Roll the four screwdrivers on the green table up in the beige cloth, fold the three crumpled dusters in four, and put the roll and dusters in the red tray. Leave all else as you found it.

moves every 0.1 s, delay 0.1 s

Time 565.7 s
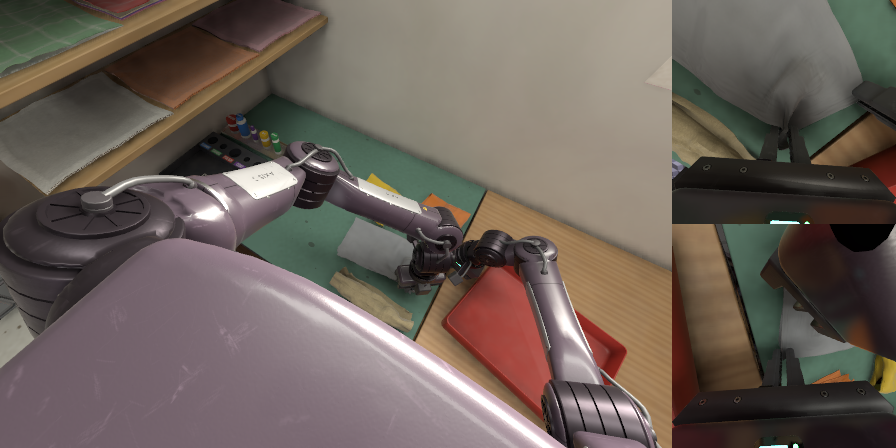C559 R574688327474595520426467558006e582606239 L553689309502600499600498510014e487587325 E535559

hold
L493504499499500502497
hold
L493504499500500501497
hold
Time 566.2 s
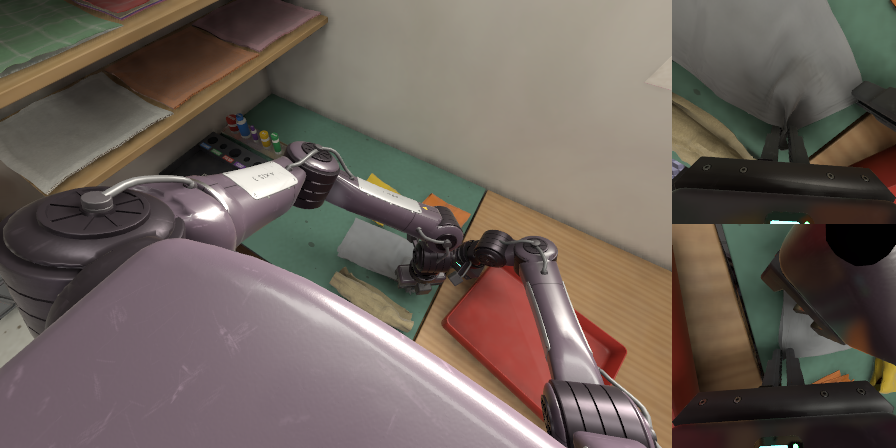C559 R574688327474595520426467558006e582606239 L553689309502600498600498510011e487587325 E535559

L493504499499500502497
hold
hold
R500501500500500500497 L493504499500500502496
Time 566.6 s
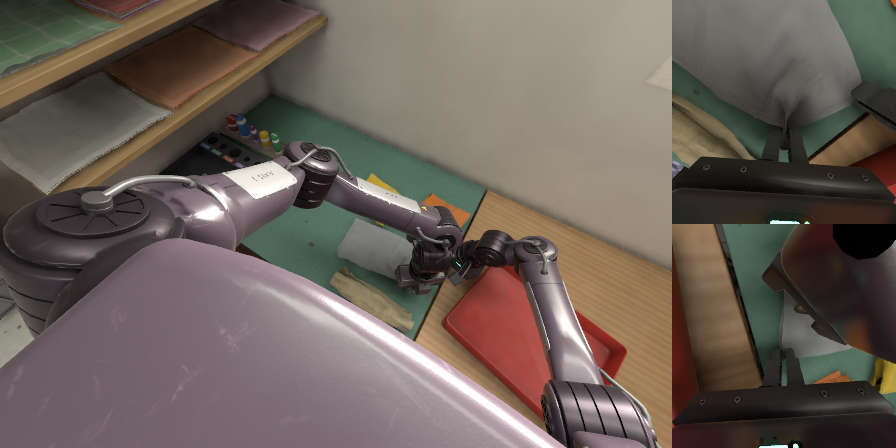C559 R574688327474595520426467558006e582606239 L553689309502600498599498510010e486587325 E535559

hold
hold
hold
L493504498499500502497
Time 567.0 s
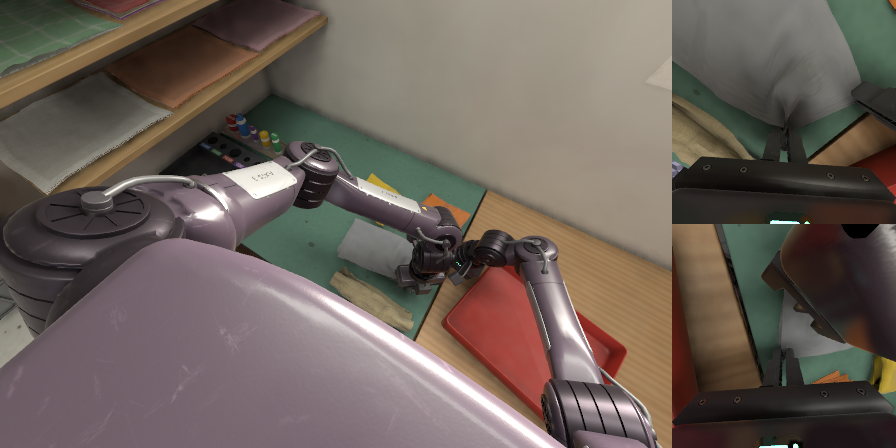C559 R574688327474594520426467558005e582606239 L553689309502600499599498510008e486587325 E535559

hold
L493504498499500502497
hold
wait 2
R502499499 L493501498499500502497
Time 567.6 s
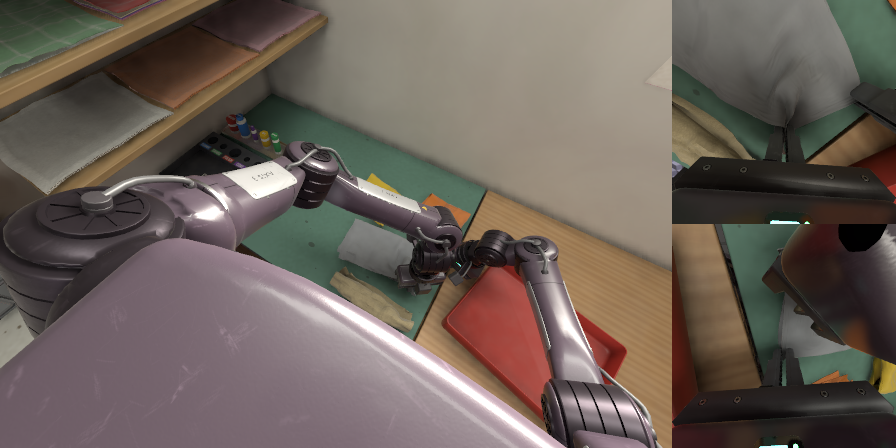C559 R574688327473594520426467558005e582606239 L553689309502600499599498510004e486587325 E535559

R502496499 L494498497
R505493498 L496494496499500501500
R507490497 L498490495499499500500
R506487499501502499500 L498488495
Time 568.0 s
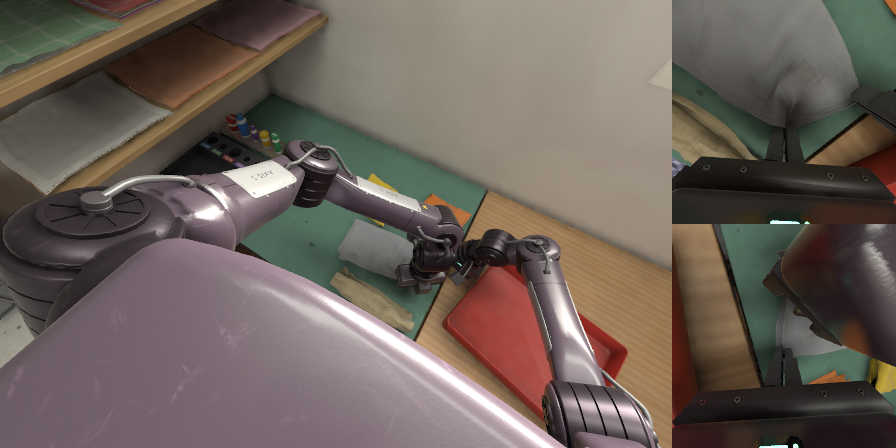C559 R574686326473594520426467558002e583606237 L553687308502600498599498510003e486586325 E535559

R506486499501502499497 L498488495499499501500
R506486499 L498488495499499500500
R506485500 L498488496
R506486500501501499500 L498488496499499500500
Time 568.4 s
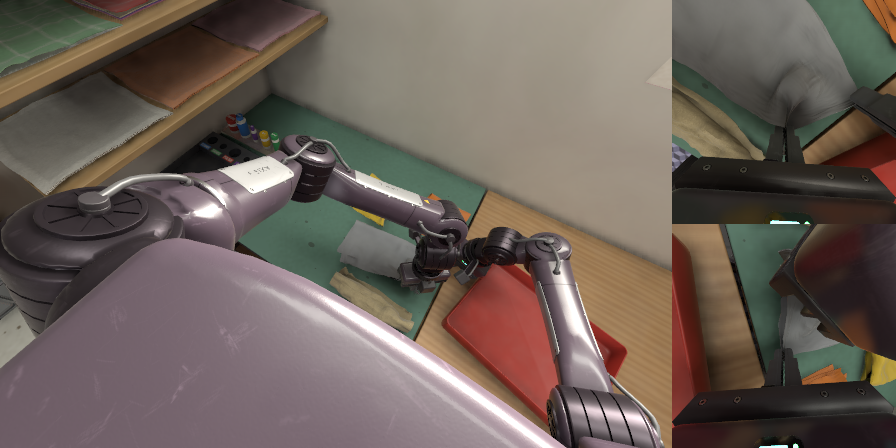C559 R574681325473594520426466559002e584606236 L554682308504600498599496512003e485585327 E535559

R506487501 L498489496
R505489500 L498492496
R505491501 L497495496498500501500
R504495501501501499500
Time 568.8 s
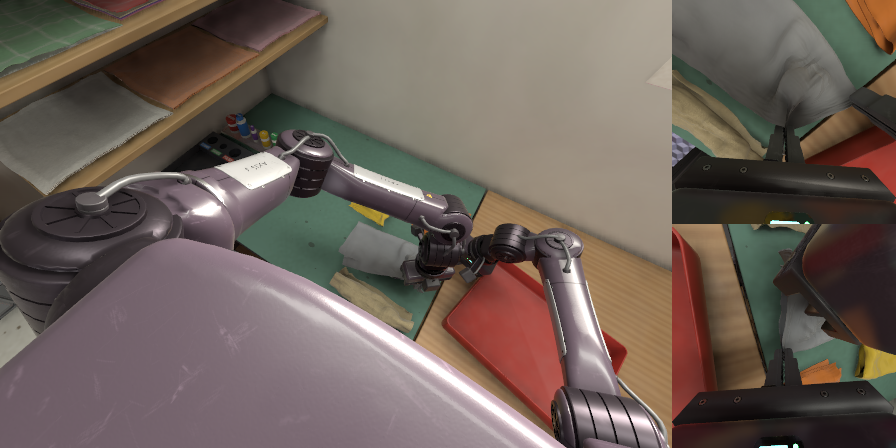C559 R576677325473594520427466559002e585606236 L555677307505600498599495513003e485583328 E535559

L495499497499500501500
L495500497
hold
L496500497
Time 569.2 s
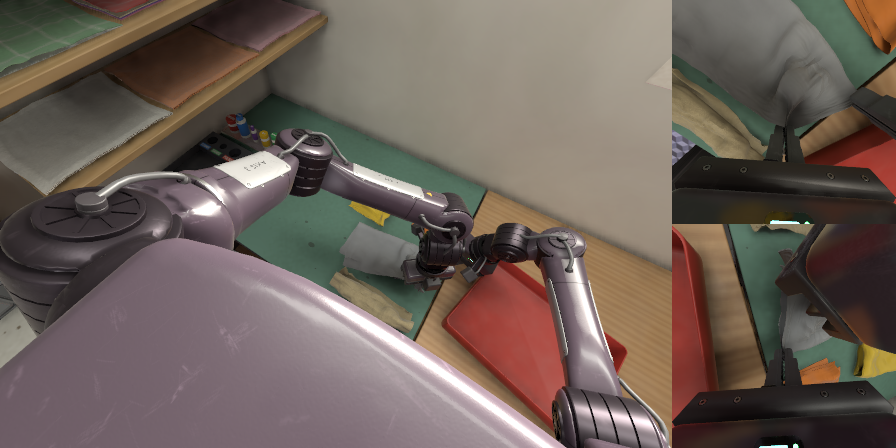C559 R576676325473594520427466559002e585606236 L555677307506600498599495514003e484583328 E535559

R504495500 L498498496
R505492499501501499500 L501495496499499501500
R506490497501501500500 L504491496
R507489495 L506489496499498500500
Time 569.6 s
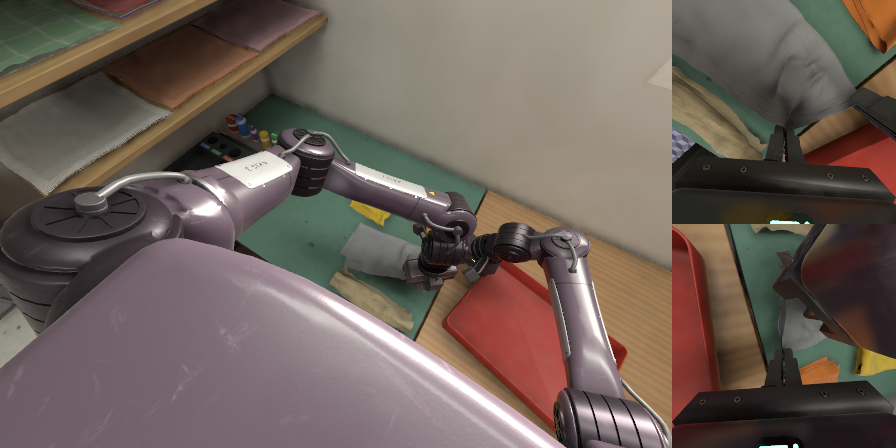C559 R576674324473594521427466559002e585606235 L556675307505600497599495514003e485583328 E535559

R507488494501501500500 L508488496499498500500
R507488494 L509488496499498500500
R507489495501500500500 L510489496
R507490495501500501500e510494498 L511490495500498500500
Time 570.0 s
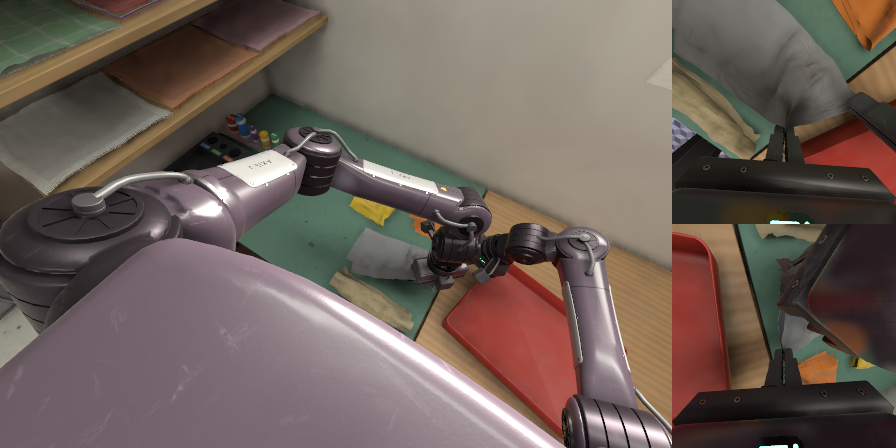C559 R580670322473594522428465559002e587606233 L561671306506600496598495517003e488581327 E535559

R507491494e512493498 L511490494500497500500
R508491494501500501500e510493498 L511491494
R509491494e509493498 L510491494500498499500
R509491495501500501500e510492499 L510491494500497499500e513491497
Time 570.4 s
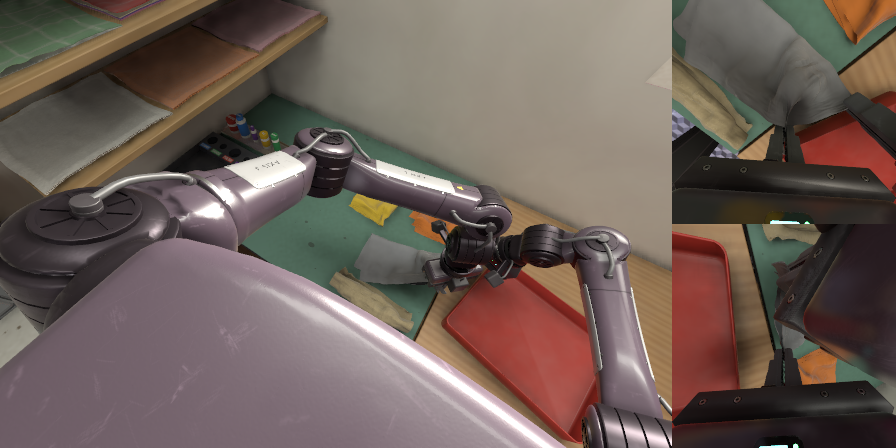C559 R583666320471593524428463559002e591604231 L566667303506600496598495520003e493580325 E535559

R509492495e512491499 L510492493500498500500e516486496
R510493495e513490498 L510493493500498500500e515490494
R507495496500500501500e511491499 L508495495
R504496497e507494501 L504496496
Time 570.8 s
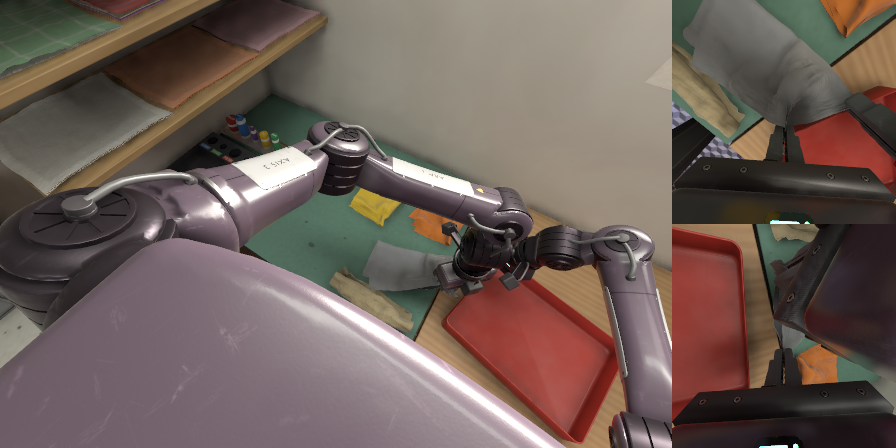C559 R588663318471592524428462558002e596601229 L570664301506600496597495523003e498576324 E535559

Re503497501
hold
hold
hold
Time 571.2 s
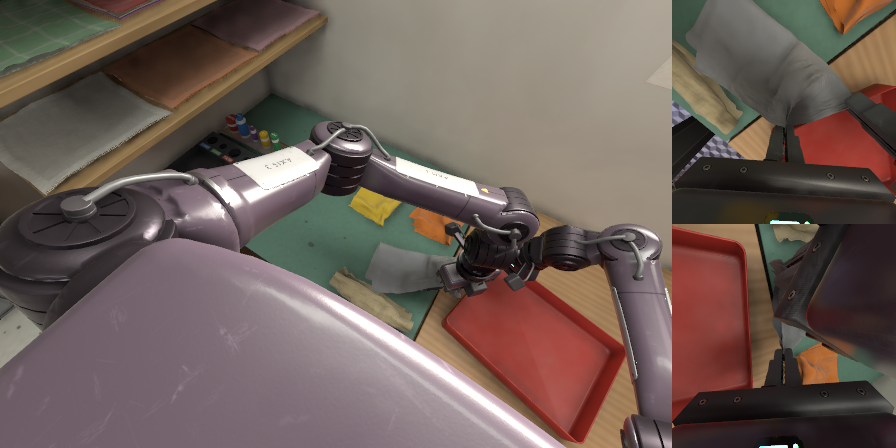C559 R589662318470592524429461559002e598599228 L572663300506600496597495524003e499575323 E535559

R494498503501500500500e502496503 L495499501499500499500
R487496506e503494504 L490498503499500498500
R481495509501500499500e503494506 L485496506498499497500
R477495510502500499500e502495507 L482495507497499496500
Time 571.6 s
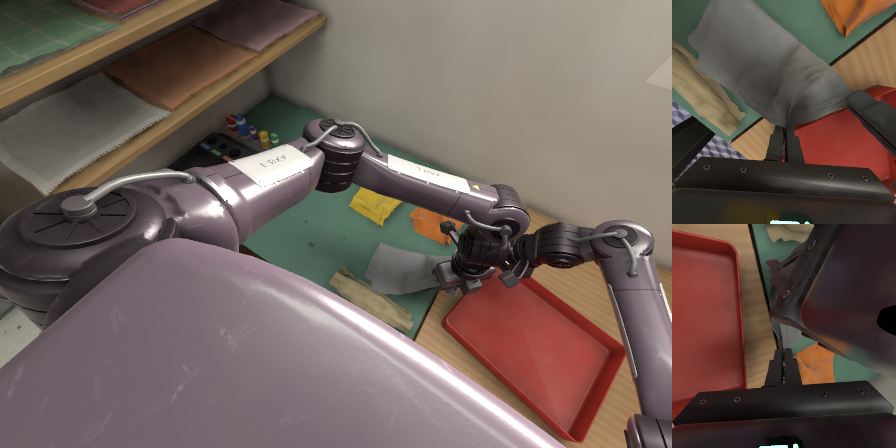C559 R585662320470592525429461558002e598598229 L569663301508600495597493524003e496575325 E535559

R476494511e501495507 L481496507497500496500
R476494511502501500500e500495509 L481496507497500496500
R476495511502501500500 L481496507497501495500
R476495510503501500500 L481495507496501494500
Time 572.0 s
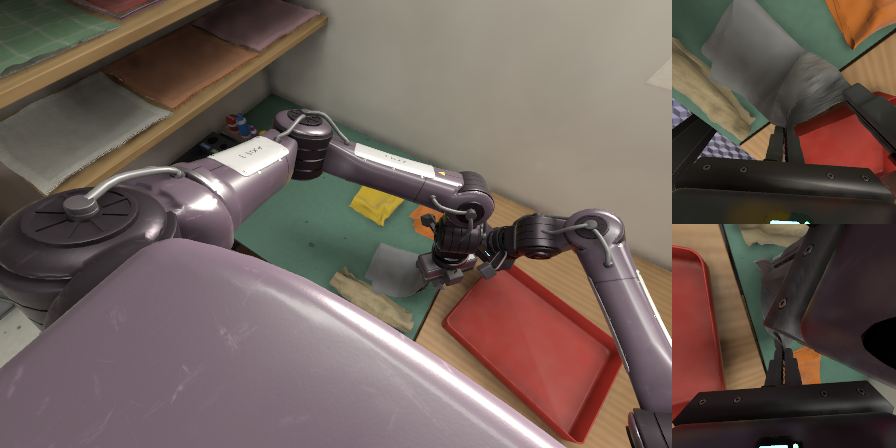C559 R576660325471592528429460558002e600597231 L561661304514598490596488524003e485576331 E535559

R476495510503501499500 L480495508495501493500
R476496510503501499500 L479496508495502492500
R476497511503501499500 L479497508495502492500
R476498510503501499500 L480499508495501492500
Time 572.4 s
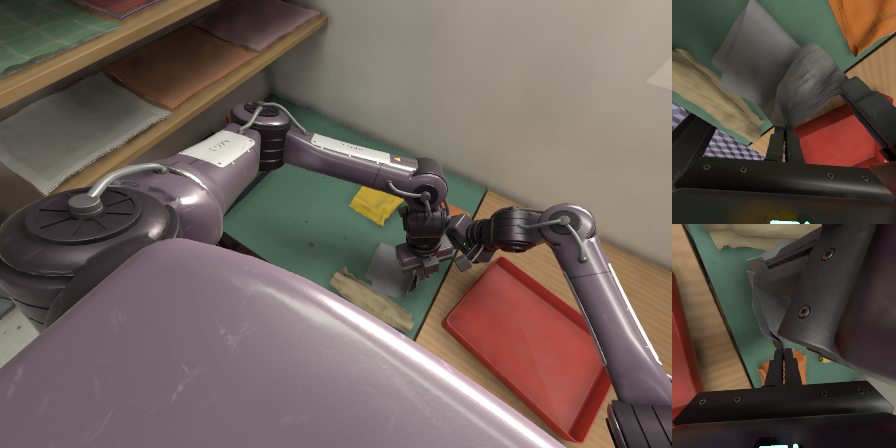C559 R565658329472591532429458557002e597598233 L553659308525595483595479523003e468577336 E535559

R477502510504501500500 L481502509495501492500
R478507509504501500500 L481506508495501492500
R479510508503501499500 L482510506495501492500
R481513508503501499500 L483513506495500492500
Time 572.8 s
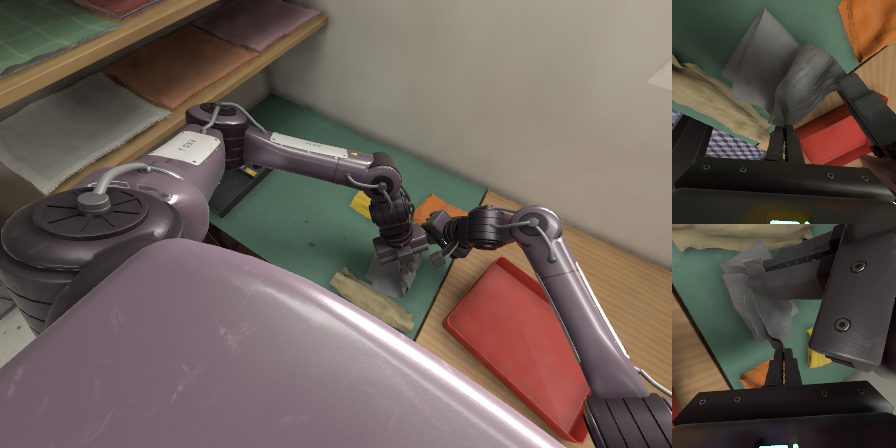C559 R555660334474589537430456556002e592601235 L544661312536590476592470524003e450577336 E535559

R482516507503500500500 L484516506495500492500
R484516506503500500500 L486516505496501493500
R489512504 L490512503497500495500
R494507501 L495508501498500497500
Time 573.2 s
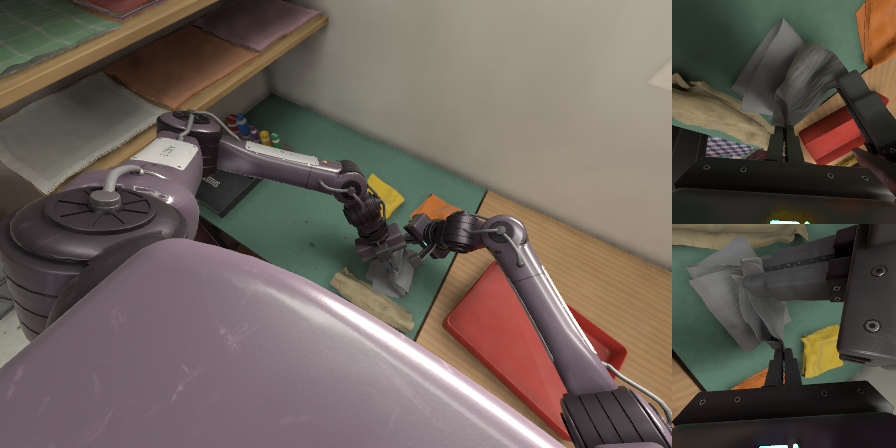C559 R548667337474588540430454555002e588604236 L538668315545584469589461525003e439579333 E535559

R498503499501500500500
R499500499 L500500499
hold
hold
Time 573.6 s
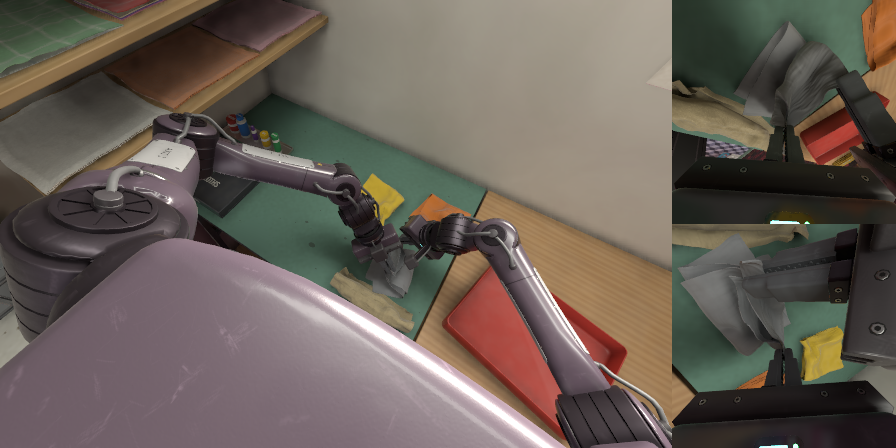C559 R547669338474588541430454554002e587605236 L537670315547583468588460525003e437579333 E535559

hold
hold
R501499499 L501499498
L502499497
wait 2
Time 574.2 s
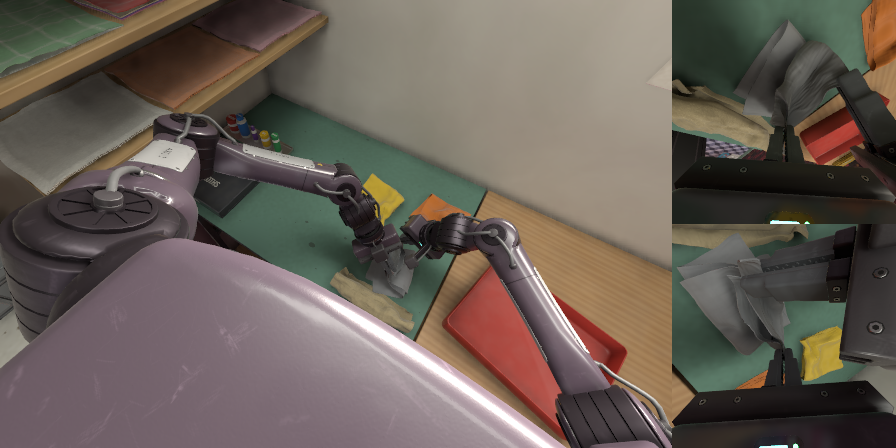C559 R547669338474588541430454554002e587605236 L537669315546583468588460526003e437580333 E535559

hold
R497502500 L497502500500500499500
R493505502501501499500 L494506502499500498500
R489509503502501499500 L491510503498500496500
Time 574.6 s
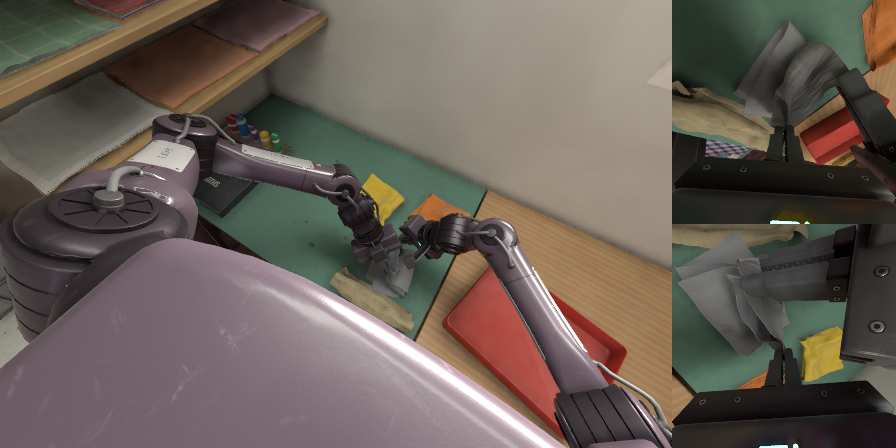C559 R546669339475588541430454554002e586605237 L536670315547582468588460526003e437580333 E535559

R487512504503501499500 L489512503497501495500
R487514505503500499500 L489513503497501495500
R488514505503500499500 L490513503498500495500
R489515503 L492513503498500496500
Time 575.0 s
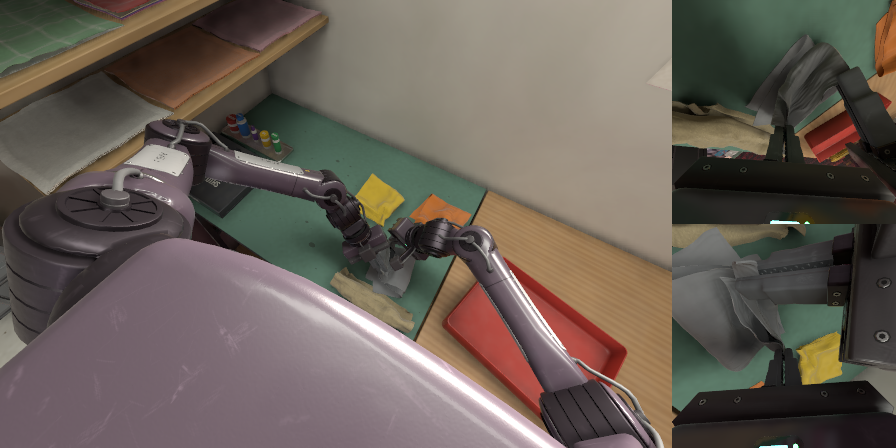C559 R540675341476586544429453553002e583606237 L532676317553577464585455527003e434581331 E535559

R490516503502501500500 L492514502498500496500
R491517503502501500500 L492515501498500497500
R493516502502500500500 L493515501498500497500
R494512501502500500500 L496511500
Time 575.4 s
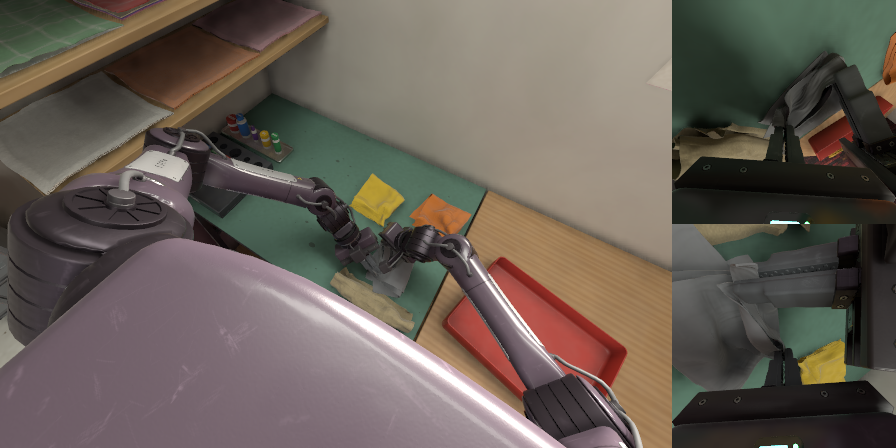C559 R536683343477585547429452553002e579608239 L529683319557573462582451528003e432583329 E535559

R497508500 L497506499499500499500
hold
L499501498
hold
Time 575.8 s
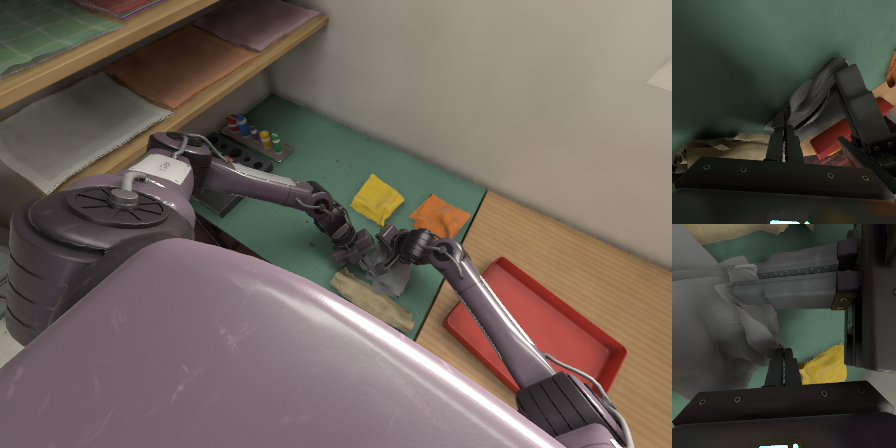C559 R535685344477585548430452552002e577608240 L528685319558572461581450529003e433585328 E535559

hold
R503497498 L502496497
R507491496499500500500 L505490496
R511484494499500500500 L510484494501500501500e504493506
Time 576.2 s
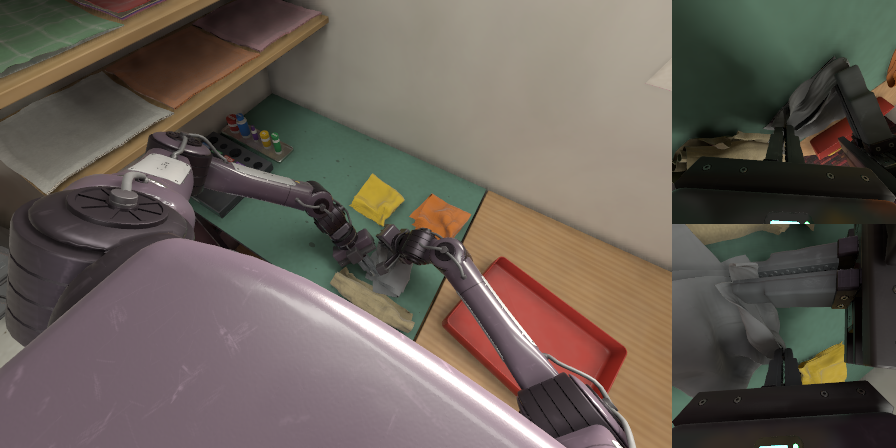C559 R536684343477585547430452552002e577608239 L528684319558572461582450529003e433585328 E535559

R514479492499500500500 L513481493e505493506
R515478491498500500500 L514481492501501501500
R517479490498500500500 L514481492501501502500
R517480490498499500500 L516481492
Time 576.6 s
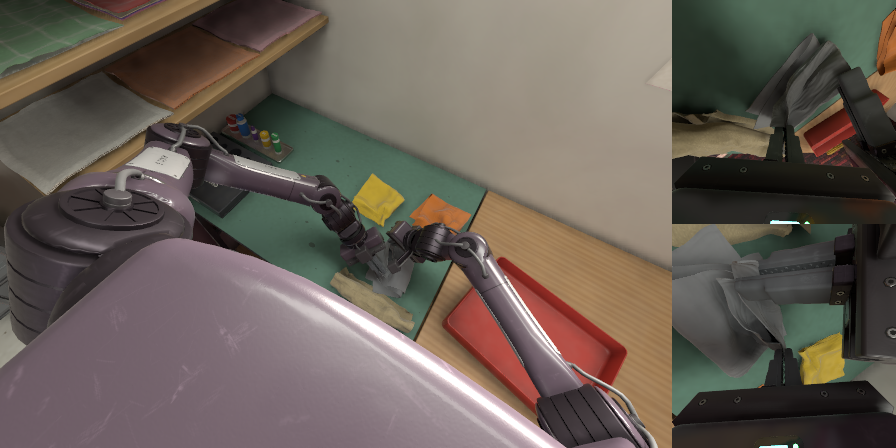C559 R541676340477586545429453553002e582608236 L533677316556573462583451528003e433582330 E535559

R517481490498500500500 L517482491501500501500
R517481490498500500500 L517482490502500502500
R518482490498500500500 L518482490502500502500
R519483490498499500500e512492500 L519483490501500502500
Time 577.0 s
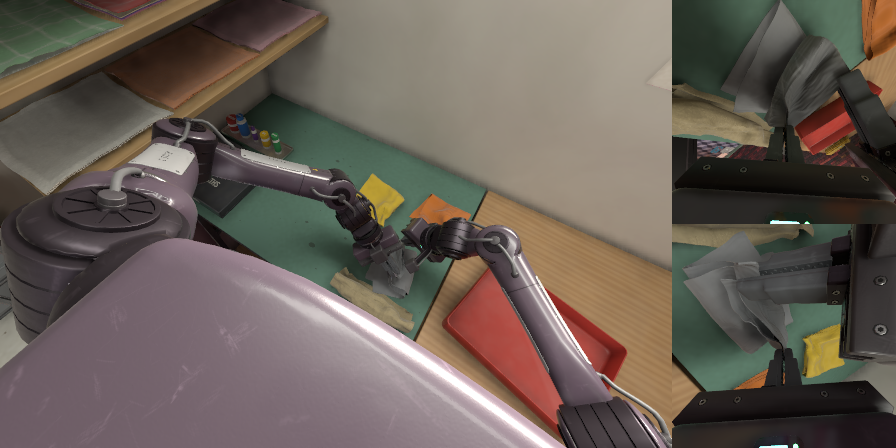C559 R549668336477588543429455554002e587606233 L541669312554576463584453527003e436581332 E535559

R519485490498499500500 L519484490501500501500
R520487489498500501500 L520487488502500501500
R520491487498500501500 L521490487502500502500
R521494488498500500500 L523494487502500503500
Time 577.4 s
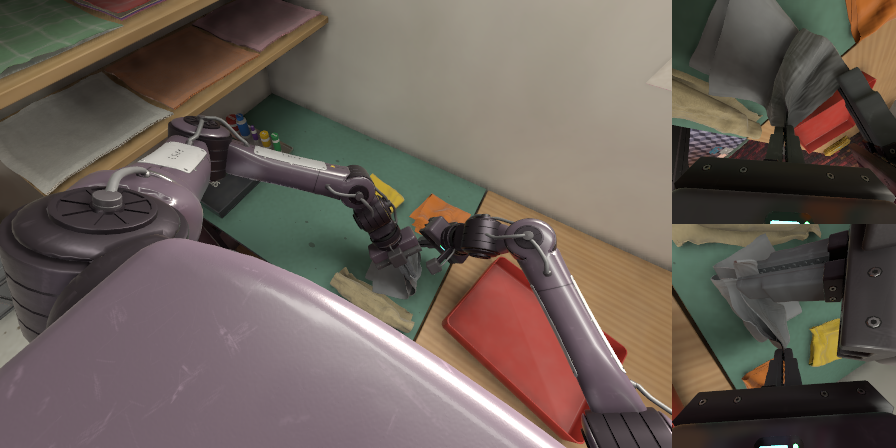C559 R558662332476589540429456555002e592604231 L549663308552578464585455526003e442581333 E535559

R523498487497500499500 L523498488
R524500487 L523500488502500502500
R523502488498500499500 L523501488502500503500
R519506489497500499500 L519506489502500503500
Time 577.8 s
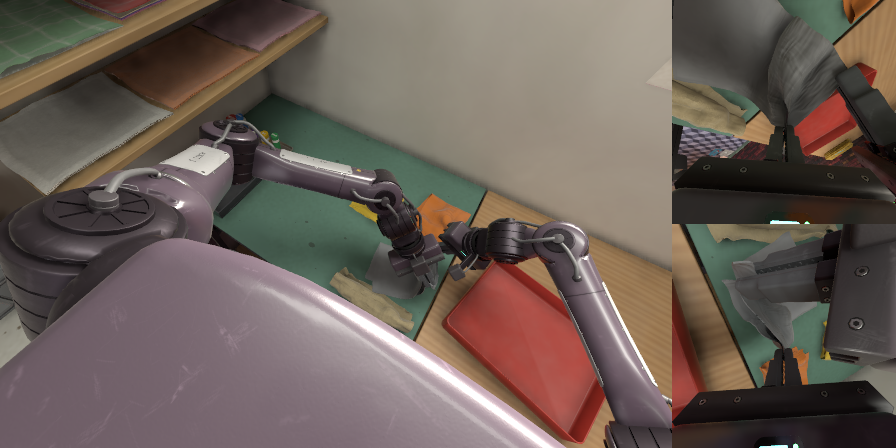C559 R568661327477590537429459557002e596602228 L560662303549581466587457524003e453583334 E535559

R514510491497500499500 L514511491502500502500
R507511495 L507511495
R502509498 L501509498
R499505499 L498505499
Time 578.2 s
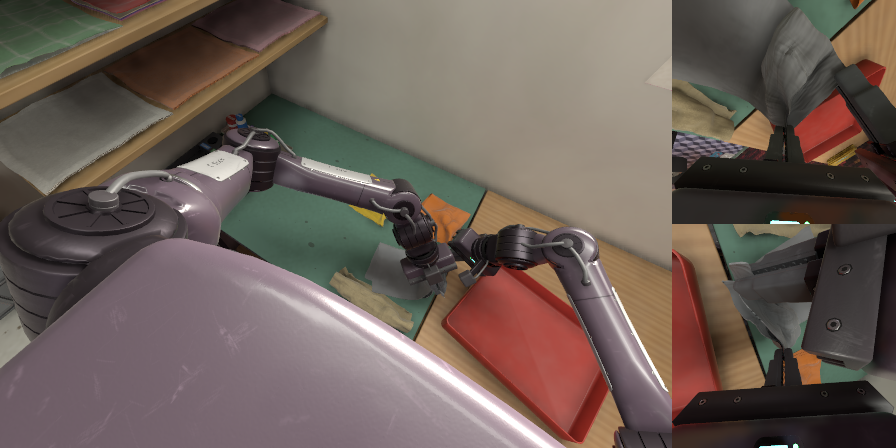C559 R573666324478591534428461558002e597601226 L565667300546583468588460524003e462586332 E535559

hold
hold
hold
R496500501 L496501501
R491502504 L491502504499500499500
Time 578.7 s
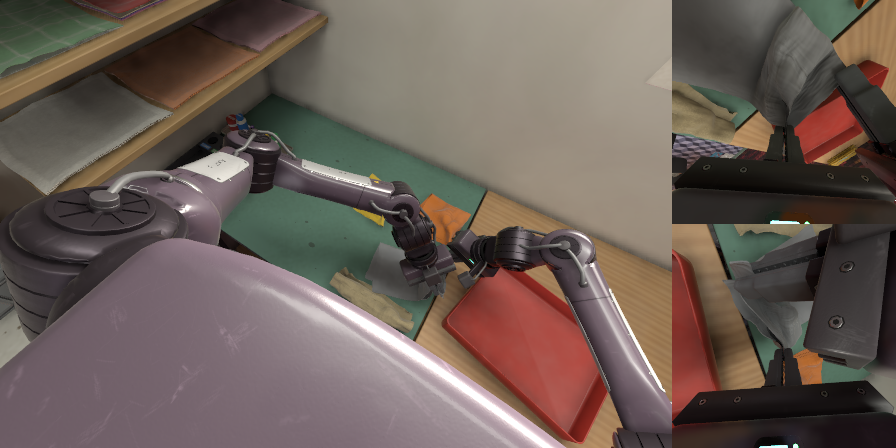C559 R574666324478591534428461558002e597601226 L565668300547582468588459524003e462587332 E535559

R486504506501500500500 L486504506498500497500
R483505507 L483505507498500497500
R482505507502500500500 L482505507498500497500e483497502
R482505508 L483505508498500496500
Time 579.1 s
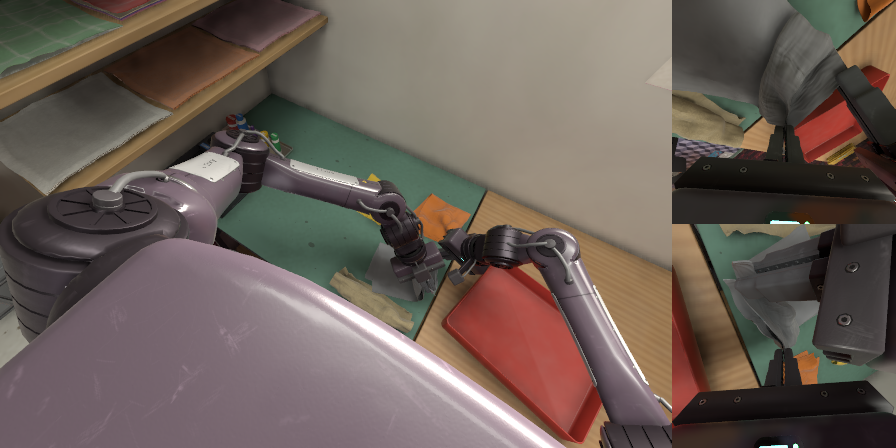C559 R568668327478591535428461558002e595603228 L560670303549580466587457525003e456587332 E535559

R483505508502500500500 L483505508498500497500
R483505508502500500500 L483505507498500498500
R482505507502500500500 L483505508498500497500
R483504507503500500500 L483505508498500497500
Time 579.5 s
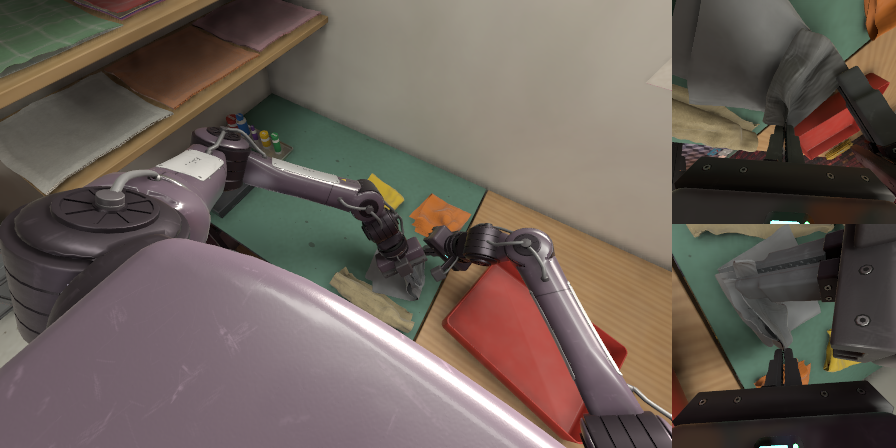C559 R561671331478590537428459556002e591605230 L552672307553577464585454526003e448585332 E535559

R483504507e494501507 L482505507498500498500
R484505507502501500500e494500508 L483505507499500498500
R488503506 L488503506499500498500
R492501503501500500500 L493502503
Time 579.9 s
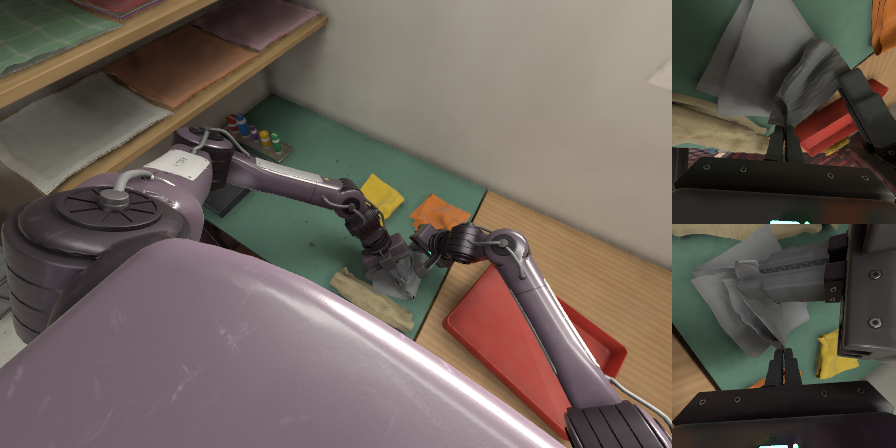C559 R553673334478589540429457555002e588606232 L545674311556574462583452527003e441585331 E535559

R497500500 L497501500
hold
L500499498
hold
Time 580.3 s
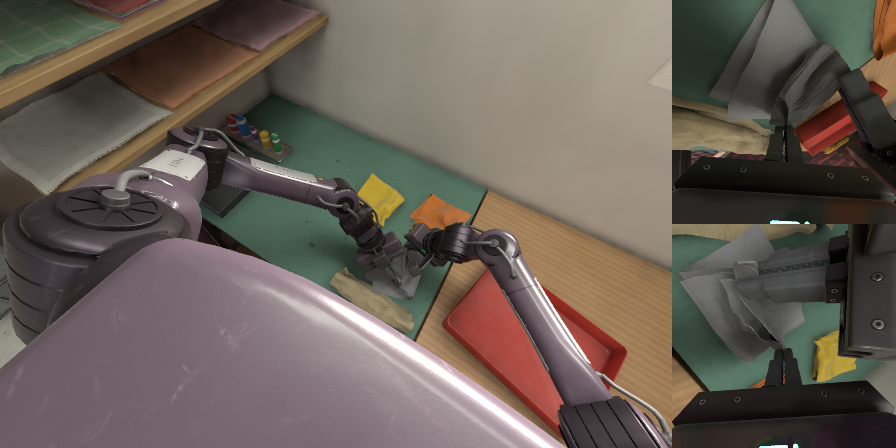C559 R551674335478589541429457555002e587606233 L543675311556573461583451528003e440584331 E535559

hold
R496500501501500500500 L497501501500500499500
R493502502 L494502502499500498500
R489504503 L490504503499500498500
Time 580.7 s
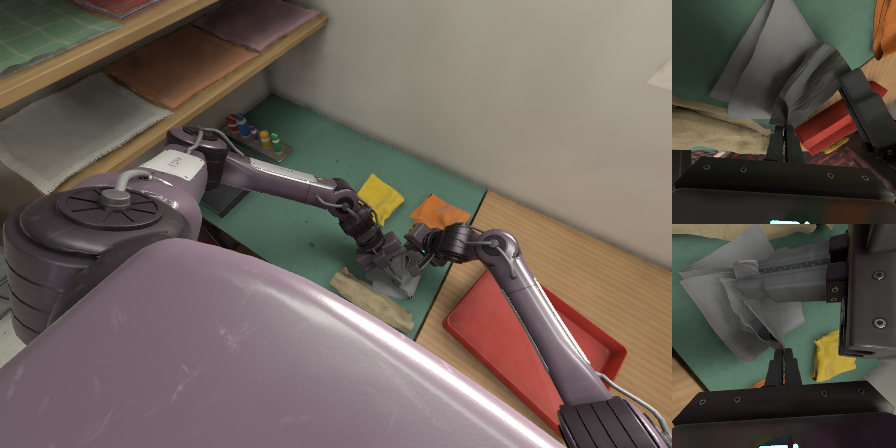C559 R551674336478588541429457555002e587606233 L542675312557573461582451528003e439584331 E535559

R487505505501501500500 L488505504499500497500
R487506505 L487506505498500497500
R487505505502500499500 L487505504498500498500
R491504503 L490504503499500498500
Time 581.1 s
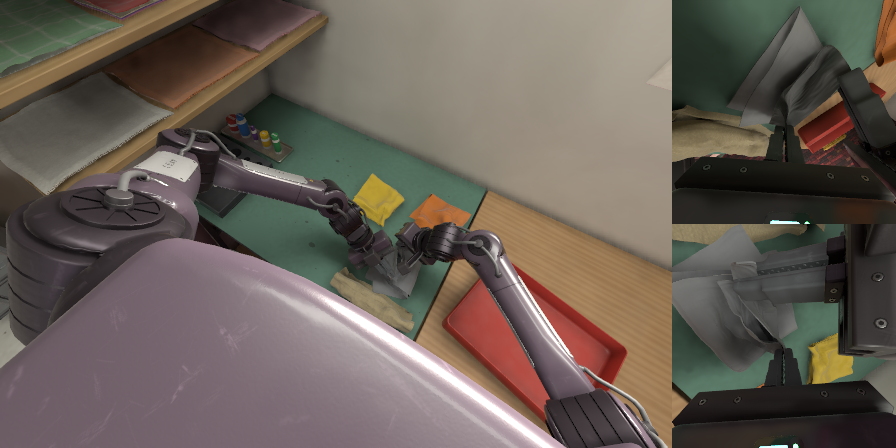C559 R545677338478588542429456555002e584607235 L538678314559569459580448529003e436584330 E535559

R494502501 L495502501
R497500500
hold
hold
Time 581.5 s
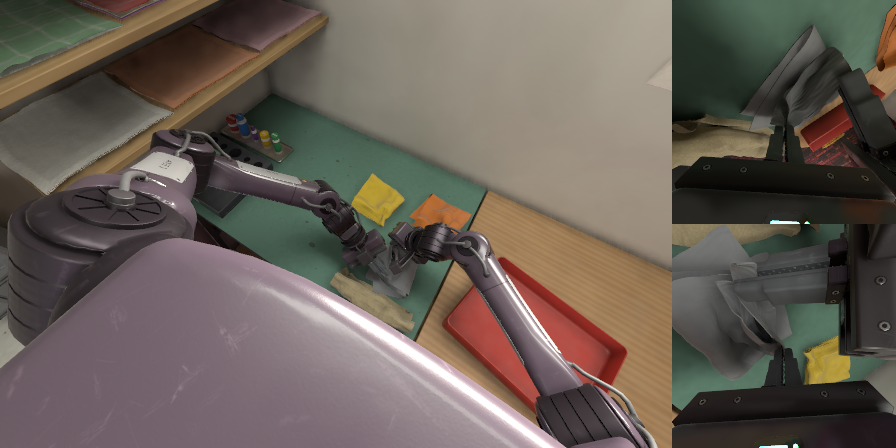C559 R542678339479588543428456554002e582608236 L535679315561568459580447530003e434584329 E535559

R501499499500500500526 L500499499500500500519
hold
hold
hold
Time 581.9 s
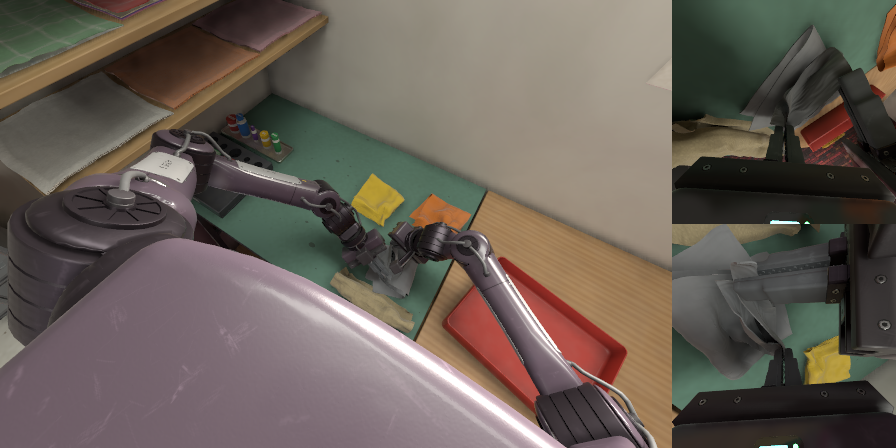C559 R542678340479588543428456554006e582608236 L535679315560568459580447530008e434584329 E535559

hold
hold
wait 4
R499499499 L496498500
R498499500 L492497503
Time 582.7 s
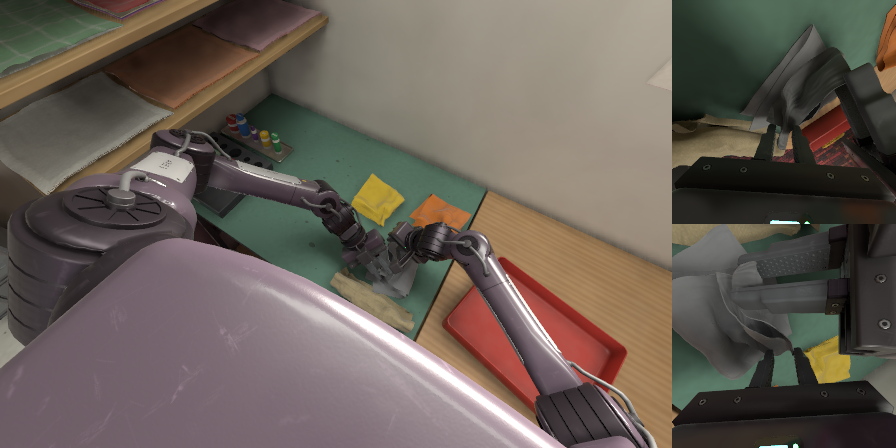C559 R542678340479588543428456554028e582608236 L535679315561568459580447530022e434584329 E535559

R496499501501500501500 L488495506
R495499502 L486494507
R494500502 L485493507
R494499502501500500500 L485493507
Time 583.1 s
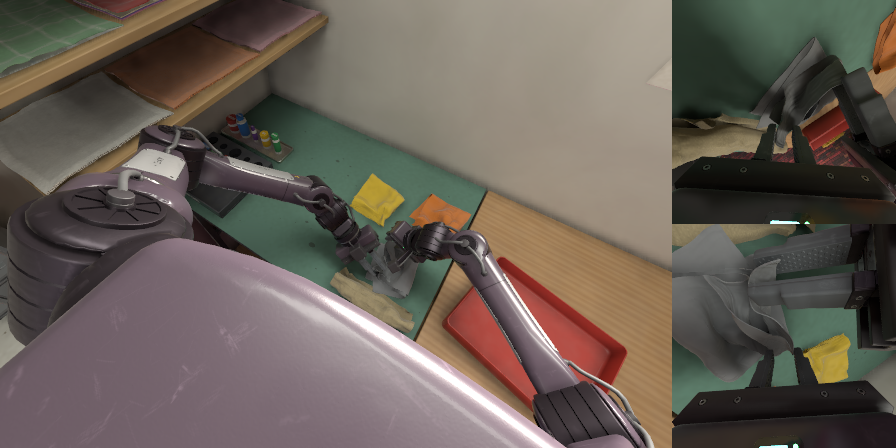C559 R541678341478587544429455554028e581608237 L529677318561568459580447530022e430582329 E535559

R494499502 L484493508
R493499502502500501500 L485493507500500501500
R493498503 L485492507
R492498503502500501500 L485492508501500501500
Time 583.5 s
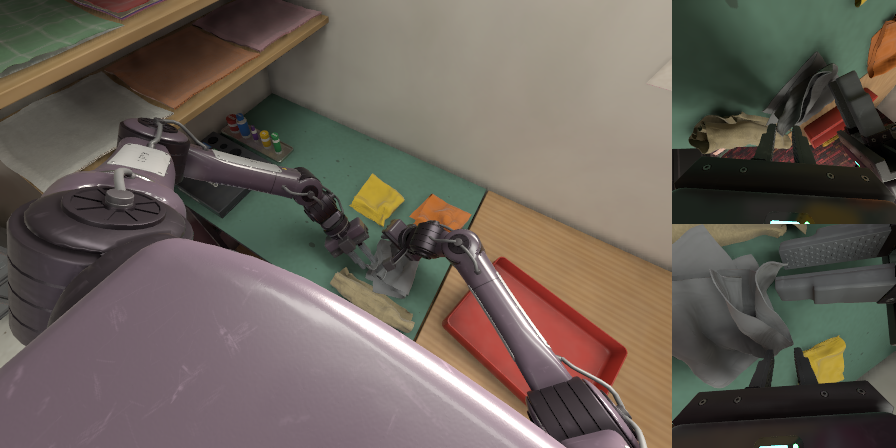C559 R538678342478586545429454553028e580608238 L523675322560568459580448530022e425578328 E535559

R491498504503500501500 L485492508502500502500
R491499503 L485492507
R491498503502500500500 L485491507501500501500
R491497504503500501500 L487491507501500502500
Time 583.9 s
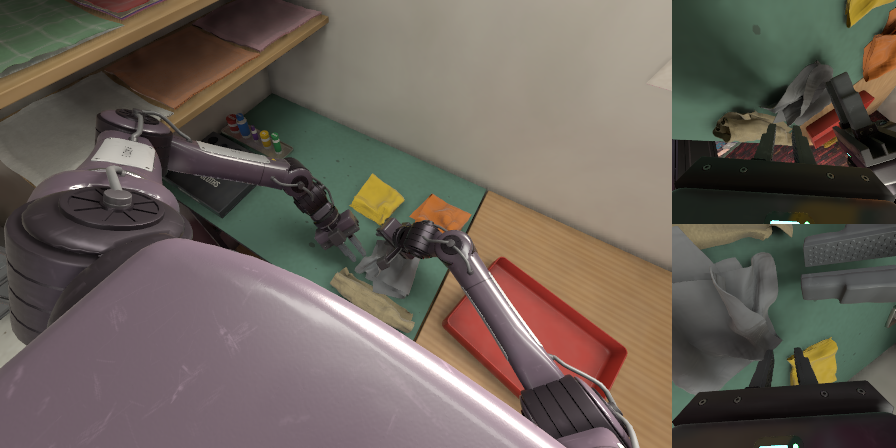C559 R534678344476585547430451552028e578608239 L516671326559570460581449529022e421574328 E535559

R492497503 L491493505
R496498501 L494496502
R499499500501500500500 L497498500
R500499499
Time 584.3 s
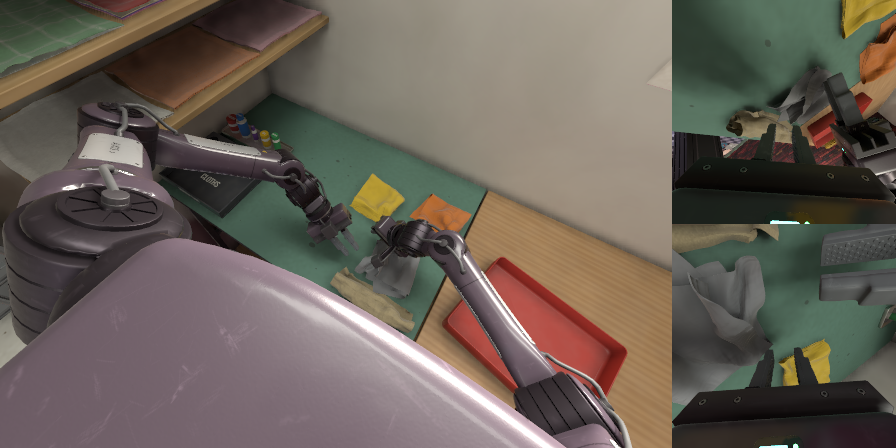C559 R531677346476583549430450551028e576609239 L511668328558572461582450528022e418571327 E535559

hold
hold
R500490498
R501480497e506497501
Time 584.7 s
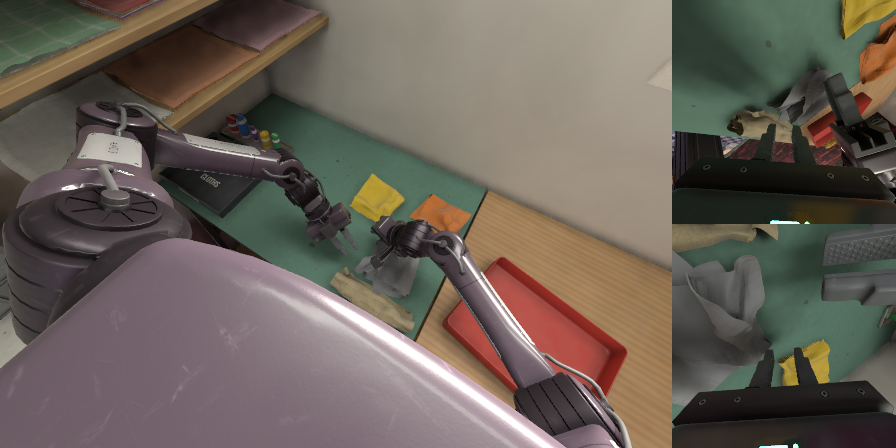C559 R531677346476583550430449550028e576609239 L511668329558571461582450528022e418571327 E535559

R505473495499500499500e509495501
R510469493498500499500e508495501
R518472489496500499500e509496500
R525477487496500499500e511495499
